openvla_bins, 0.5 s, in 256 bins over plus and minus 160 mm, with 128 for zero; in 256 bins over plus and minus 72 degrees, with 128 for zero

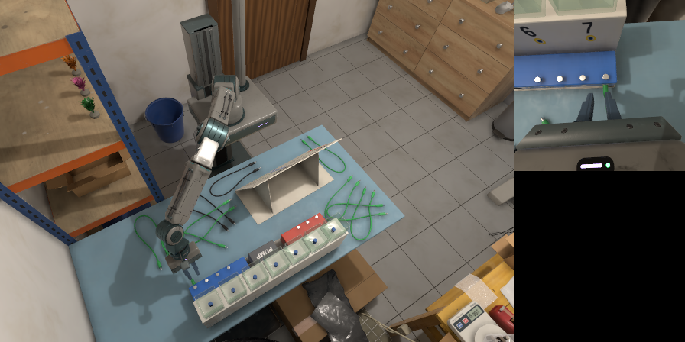R -231 373 1156, 22 79 57, -84 46 -31, 20. Base. Camera 1266, 2 -53 -84

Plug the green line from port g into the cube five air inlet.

175 64 159 129 107 97 40 128 128 128
